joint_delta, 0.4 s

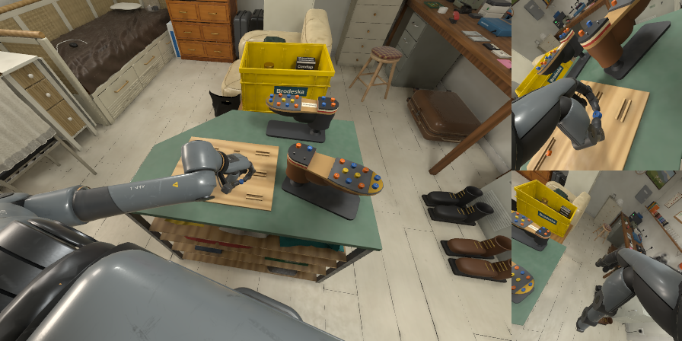R joints 61 91 -12 112 92 -99 38, 505 -335 1281, 0 0 -100, 100 0 0, 96, tips 17 -13 122, 29 106 123, 6 107 125, -18 107 121. L joints -2 68 -31 138 28 -55 39, 443 204 830, 1 1 -100, -92 38 -1, 3, tips 17 -31 107, 25 -57 108, 6 -44 65, -13 -42 58. Torso joints 621. Base. Head 21 53. Camera 119 27 1368, 57 22 -79, 36 -93 0

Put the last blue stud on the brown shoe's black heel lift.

L701469472503656396443497t501497499i500503499m500500500r500501501 B500500500
